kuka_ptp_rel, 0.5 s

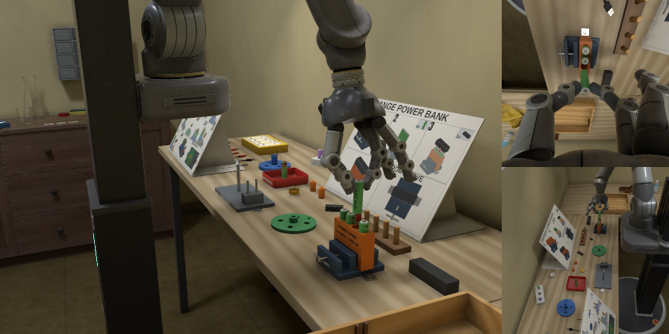R joints 77 28 28 132 -59 25 -11, 315 -354 985, 4 -17 -98, 100 1 4, 12, tips 0 -19 175, 30 95 176, 0 16 178, -30 94 176. Torso joints 885. Camera -176 -1085 1259, 34 90 -27, 93 -36 -3

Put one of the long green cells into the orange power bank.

PTP_REL {A1 -3.42, A2 1.98, A3 -3.52, A4 -0.20, A5 -3.03, A6 -2.34, A7 4.62}
GRIP(0.0)
